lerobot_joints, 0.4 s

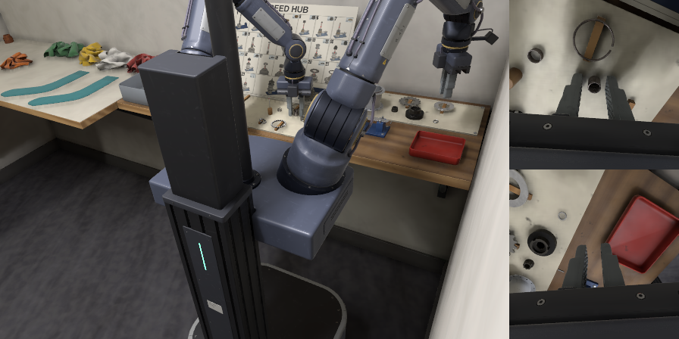R joints -4 26 -27 89 -8 60 42, 474 -369 978, 0 0 -100, -84 -54 0, 15. L joints -14 43 7 110 -38 41 67, 415 71 859, 0 0 -100, 26 -96 0, 27. Torso joints 517. Base. Camera -661 -476 1501, 67 46 -58, 51 -86 -9
{"right_j1.pos": -4.5, "right_j2.pos": 26.4, "right_j3.pos": -27.0, "right_j4.pos": 89.2, "right_j5.pos": -8.5, "right_j6.pos": 60.1, "right_j7.pos": 41.8, "right_grip.pos": 14, "left_j1.pos": -14.1, "left_j2.pos": 43.4, "left_j3.pos": 7.4, "left_j4.pos": 109.5, "left_j5.pos": -38.3, "left_j6.pos": 40.9, "left_j7.pos": 67.2, "left_grip.pos": 24, "t1.pos": 517.3, "forward.pos": 0.0, "left.pos": 0.0, "turn_left.pos": 0.0}

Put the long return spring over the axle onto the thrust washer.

{"right_j1.pos": -4.5, "right_j2.pos": 26.4, "right_j3.pos": -27.0, "right_j4.pos": 89.2, "right_j5.pos": -8.5, "right_j6.pos": 60.1, "right_j7.pos": 41.8, "right_grip.pos": 14, "left_j1.pos": -14.1, "left_j2.pos": 43.1, "left_j3.pos": 7.6, "left_j4.pos": 109.4, "left_j5.pos": -38.0, "left_j6.pos": 41.4, "left_j7.pos": 67.0, "left_grip.pos": 9, "t1.pos": 517.4, "forward.pos": 0.1, "left.pos": 0.0, "turn_left.pos": 0.0}
